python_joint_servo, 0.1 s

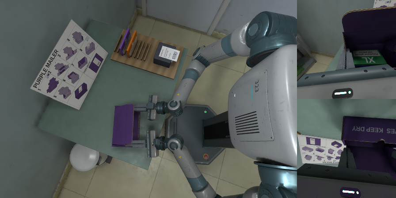R joints 10 21 -62 114 -44 -72 75, 546 -62 106, 93 -1 -38, 3 100 6, 2. L joints 2 23 -52 117 -45 -68 73, 538 132 104, 92 8 -38, 11 -99 6, 2. Torso joints 888. Base. Camera 423 118 1055, 2 -24 -97, -100 -7 -1
right.servo_j([0.173, 0.358, -1.081, 1.982, -0.774, -1.256, 1.309])
right.gripper.move(0.002)
left.servo_j([0.032, 0.408, -0.900, 2.042, -0.793, -1.182, 1.275])
left.gripper.move(0.002)
torso.move(0.888)
base.move(0.000, 0.000, 0.000)

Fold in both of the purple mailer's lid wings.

right.servo_j([0.163, 0.391, -1.105, 1.956, -0.847, -1.191, 1.344])
right.gripper.move(0.000)
left.servo_j([0.020, 0.436, -0.919, 2.015, -0.864, -1.120, 1.304])
left.gripper.move(0.000)
